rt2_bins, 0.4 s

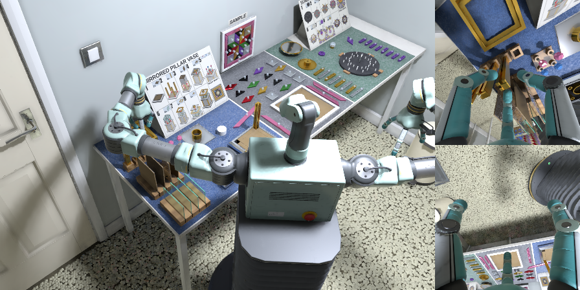R 304 -450 255, 0 0 -100, 0 100 0, 142, tips 0 -82 147, 71 41 147, -71 41 147. L 417 568 152, 0 0 -100, 71 -71 0, 40, tips 0 28 147, 24 -14 146, -24 -14 147. Base. Camera -768 202 1329, 68 3 -73, 5 -100 1

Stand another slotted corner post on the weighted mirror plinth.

0 128 128 128 128 128 128 0 128 128 128 128 128 128 128 128 128 128 129 85 128 128 129 183 128 128 128 128 128 128 128 128 128 128 128 128
